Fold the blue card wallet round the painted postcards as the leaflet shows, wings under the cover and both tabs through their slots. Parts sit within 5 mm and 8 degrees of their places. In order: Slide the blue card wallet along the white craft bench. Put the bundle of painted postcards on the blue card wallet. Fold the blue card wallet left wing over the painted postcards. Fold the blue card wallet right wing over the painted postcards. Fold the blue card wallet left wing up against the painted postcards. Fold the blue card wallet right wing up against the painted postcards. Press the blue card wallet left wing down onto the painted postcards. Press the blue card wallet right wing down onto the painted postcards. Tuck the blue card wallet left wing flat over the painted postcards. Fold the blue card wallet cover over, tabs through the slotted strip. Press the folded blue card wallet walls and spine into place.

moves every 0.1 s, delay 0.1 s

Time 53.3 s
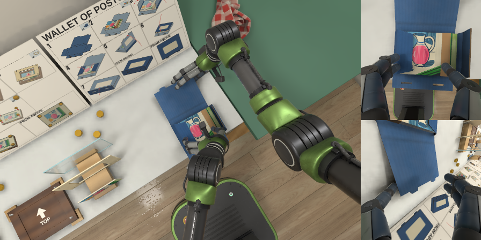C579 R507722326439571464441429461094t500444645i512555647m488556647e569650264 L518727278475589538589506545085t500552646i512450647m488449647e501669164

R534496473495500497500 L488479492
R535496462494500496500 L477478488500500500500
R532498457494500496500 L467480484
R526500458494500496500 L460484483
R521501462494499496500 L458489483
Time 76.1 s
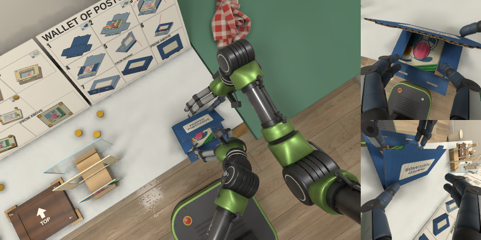C579 R518713298446570453432431476092t500447646i512556646m488555647e579662244 L524727274448578535569514571082t500550646i512449647m488451647e503669165

R500505497t500496500 L504497485509500493500t500513499i500491500m500490499
R500506497 L509496479508506494500t500517499i500489500m500488499
R500508498t500495499 L512501474506510495500t500516499
R501509498t500494499 L513508473505512496500t500507500m500495500
R500511498 L511513478504512496500t500499500
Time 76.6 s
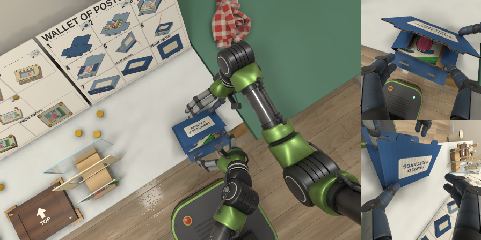C579 R518715297446570452432431476092t500447646i512556646m488555647e579663244 L527726268455578545571500570108t500566645i512439647m488440646e498669156

R500512499t500493499 L507515485504512496500t500495500
R500510500t500493499 L504512492504509497500t500496500
Rt500493499
hold
Rt500492499
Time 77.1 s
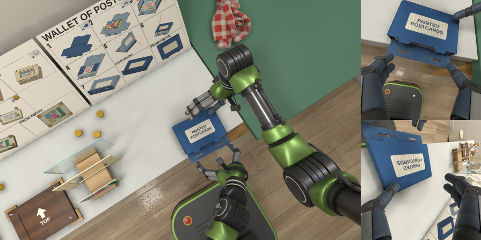C579 R519718296446570452431431477092t500446646i512556646m488555647e579662244 L530731262467577555581493559108t500563645i512438647m488438647e494668148

Rt500491499
hold
Rt500490498
Rt500489498 L500500498
L500502494499503500500
Rt500488498 L499507491499505500500
L500515491
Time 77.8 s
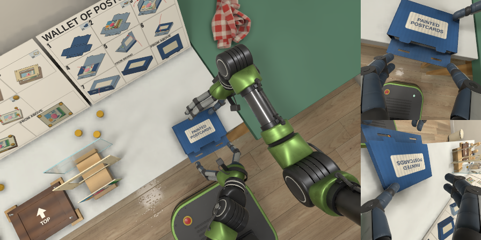C579 R519718297447570452431431477092t500446646i512556646m488555647e579662244 L530732261468577555582493557108t500563645i512438647m488438647e493668147

Rt500487498 L500521494
L498522503
Rt500487498 L496516509
Rt500487498 L496506510
L497496507
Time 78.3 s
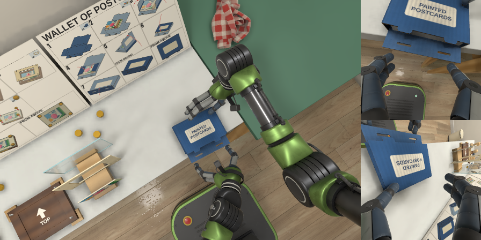C579 R518718296447570452431431477093t500445646i512556646m488555647e578662244 L530739260469577556583493555108t500563645i512438647m488438647e494668148

Rt500486498 L498489504
L498485504
Rt500486497 L497483506
L496483509499500499500
Rt500485497 L494485512493499496500t500499501
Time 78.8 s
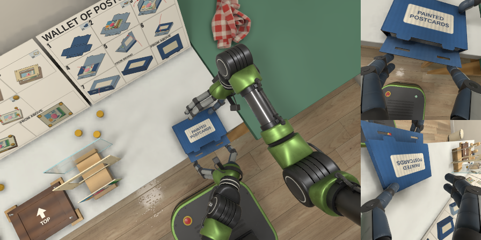C579 R518718297446570452431431477093t500445646i512556646m488555647e578662244 L528736262470577556584494554108t500563645i512438647m488438647e494668148

R501505499 L494487514488499493500
Rt500484497 L494489513487499492500
R501505499 L495493511489499494500
Rt500484496 L496495509492499495500
L497497507494499496500
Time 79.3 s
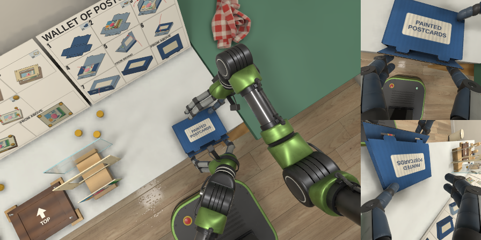C579 R518718297446570453431431476094t500445646i512556646m488555647e578662244 L526731267476586545583495555107t500563646i512438647m488438647e497669152

L498497506
L498498504
hold
hold
R502506497t500485497 L499499503
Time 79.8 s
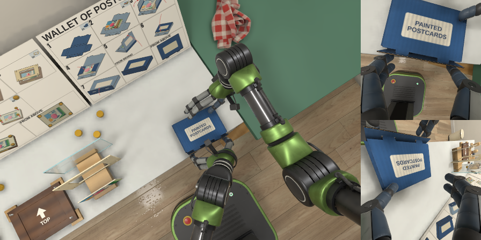C579 R518717297446570453432431476095t500443645i512556646m488555647e578662244 L526731268479590540584495555107t500563646i512438647m488438647e499669154

R503507496 L498499504t500500499
R504507495 L498499505
R504508494
L499498505501498500500
hold
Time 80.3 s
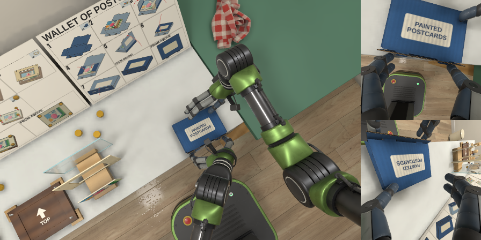C579 R518718297446570453432431475094t500444645i512556646m488555647e579663244 L526731268479590539584496554108t500563645i512438647m488438647e499669155

L499497504
hold
Rt500484497 Lt500500501
L499497503
R501504497 L501497499
R500499499t500483497 L504497493
R500491500 L505496486t500501500
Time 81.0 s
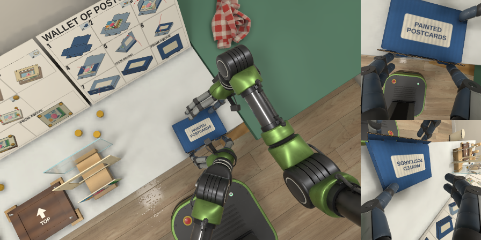C579 R518718297447571453432431475094t500444646i512556646m488555647e579663243 L526731268479590539584496554107t500563646i512438647m488438647e499669155

R503484501t500485496 L503495479
R515483505t500490497 L494491475
R525487508500500501500t500506501 L487488474
R524493507t500513503 L487490481
Rt500513503
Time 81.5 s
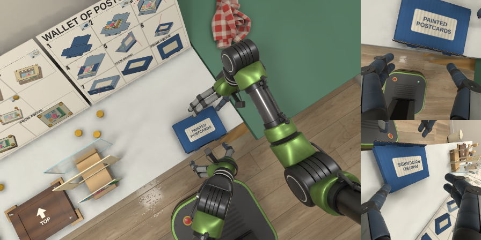C579 R524712299446569453432431476106t500432643i512556646m488555647e581663244 L524727259479589540583495556108t500563646i512438647m488438647e495668144

Rt500509501 L497498497
hold
Rt500502500
R501500499 L499499500500501500500
R504505500500503500500 L495496503499505496500
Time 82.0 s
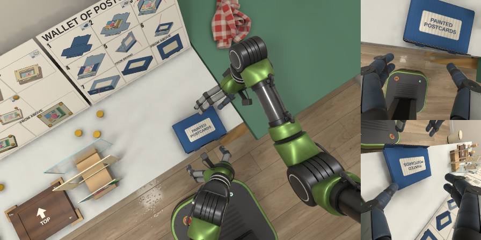C579 R526712299446569452432431476095t500443645i512556647m488555647e581663244 L523727258479589540583495556108t500563646i512438647m488438647e495668144

R508511501500506500500 L490492509499510492500
R508516499500506500500 L484492519499514488500
R506518497 L480495527500515488500
R501516495 L480503532500514488500
R498513494 L482508532500512490500
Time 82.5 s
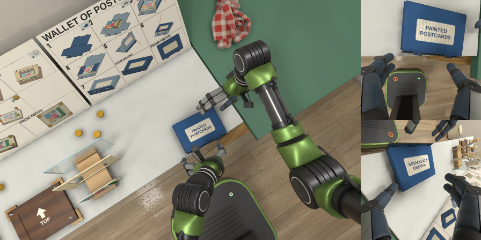C579 R528717299443569455431431480095t500443645i512556647m488555647e583664242 L518725263495591540589486544108t500563646i512438647m488438647e499668148

R495507493 L492508525500508493500
R493503493 L501504516
R492500493 L508501508
R492499494 L508500504
L506500501
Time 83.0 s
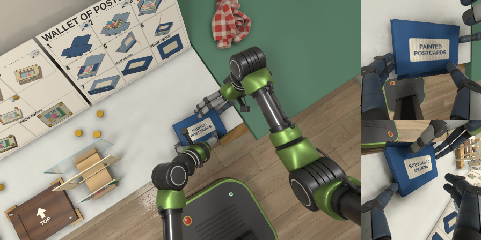C579 R526720297443569456431431480095t500443645i512556647m488555647e583664241 L515727274508591540591477533108t500563646i512437646m488438647e500669160

Li500503501
R498501498t500503501 Lm500504501
Rt500504501 Li500506501m500505501
Lm500506501
R499501498t500505501 L500500500i500507502
R504501502t500506501 L495499497i500508502m500507502
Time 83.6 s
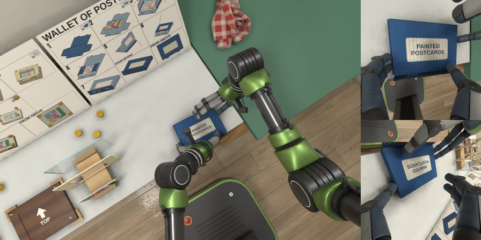C579 R525720297444570456430431480098t500441645i512556647m488555647e582664241 L517727274508591540592478534111t500563646i512434645m488435646e500669160

R507501508 L492497492501500500500i500509502m500507502
R502501519t500505501 L500494480501496504500m500507502
R492500528t500502501 L513493469501491508500i500503500m500502500
R481501530t500498500 L525496466501487511500i500497500m500498500
R474503525 L530501473501486511500m500496499
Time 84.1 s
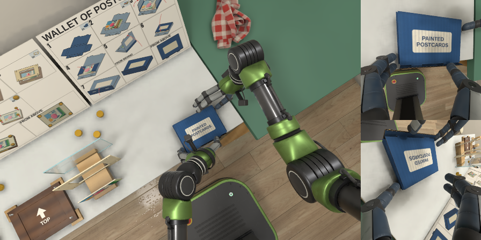C579 R523721305443569455431430480092t500446646i512556647m488555647e579661249 L519726266497591540590484541104t500563646i512442647m488441647e499669150

R470504509t500497499 L529507490501486511500i500496499
R470504495 L525510507501487510500
R479503488 L514507517502491507500
R491500491 L503503519
R499499495 L496500516
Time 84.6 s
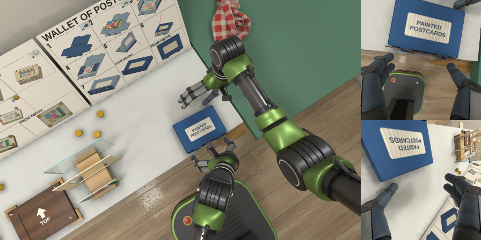C579 R513723306443569455431431480095t500443645i512556647m488555647e574658253 L527729267479589540583495555108t500563646i512438646m488438647e498669152

L494499513500500500500
L493499511
L494499510
L495499508t500499500
Li500500501
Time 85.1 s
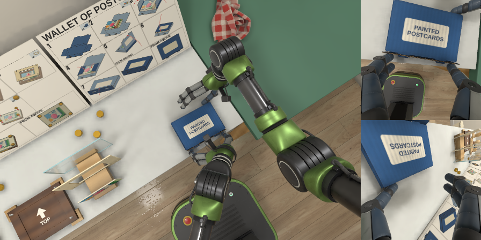C579 R513722307443570456432430479096t500443645i512556647m488555647e574658252 L525729272479589540584495554108t500563646i512438646m488438647e499669157

R502501494498500499500
Rt500501501
L498500503
R502500496 L499500502t500500499i500501500
R499500501 L501500498i500502500
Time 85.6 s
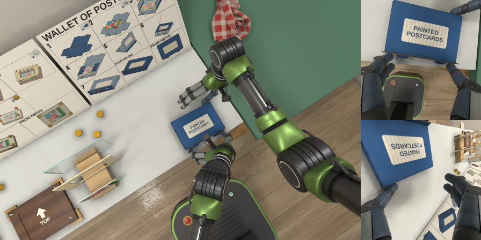C579 R513722306443570456432430478096t500443646i512556647m488555647e574658252 L525729272480589540584495554108t500562646i512437647m488438647e499669157

R498499506t500496500i500505500m500505500 L504499492t500506500i500497500m500496500
R506496512499501499500t500491500i500508500m500509500 L506498485t500513500i500488500m500488500
R518493516501501500500 L506497479t500511501
R532492517 L503494476t500507500i500493500
R540492516502500501500 L500490473
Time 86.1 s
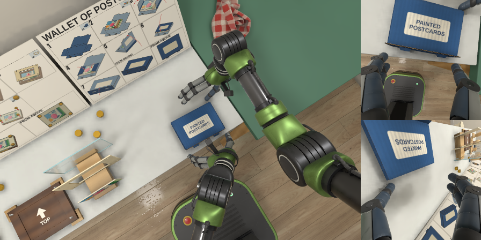C579 R516721311443570456431431479111t500435646i512563647m488563647e574657255 L526728267479589540583495555126t500574645i512426647m488426647e498669154

R546493513502500501500 L496486471
R550494509502500501500t500501500 L491483470
R551495503502500501500 L487480471
R549496499 L485480473
R534497497 L489485481
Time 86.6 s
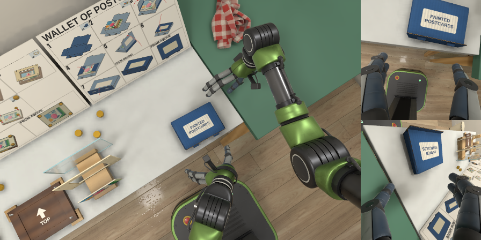C579 R536719316442570458432430477111t500435646i512564647m488564647e582659254 L523721255479589540583495555126t500575645i512426647m488426647e494667142

R517498498
hold
hold
hold
hold
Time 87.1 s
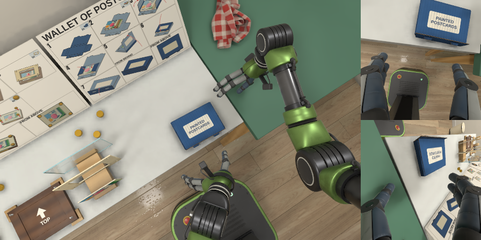C579 R543718315442570458432430477111t500435646i512564647m488564647e586661251 L521719252479589540583495555126t500575645i512426647m488426647e493666137

hold
hold
hold
hold
hold
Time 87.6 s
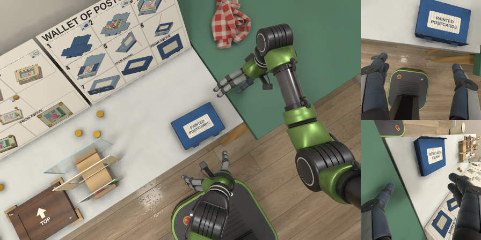C579 R543718315442570458432430477111t500435646i512564647m488564647e586661251 L521719252479589540583495555126t500575645i512426647m488426647e493666137

hold
hold
hold
hold
hold
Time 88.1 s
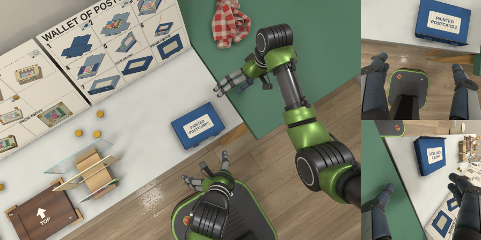C579 R543718315442570458432430477111t500435646i512564647m488564647e586661251 L521719252479589540583495555126t500575645i512426647m488426647e493666137

done
